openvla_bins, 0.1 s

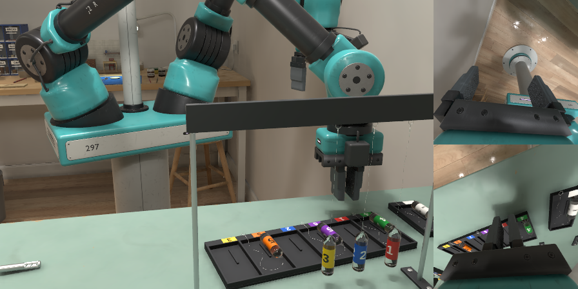R 216 76 671, 2 96 27, 100 -3 3, 13. L 228 -141 911, 1 95 31, -88 15 -45, 94. Camera 329, -1 -95 -31

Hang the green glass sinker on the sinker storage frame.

129 130 132 131 114 124 36 128 128 128 128 128 128 255
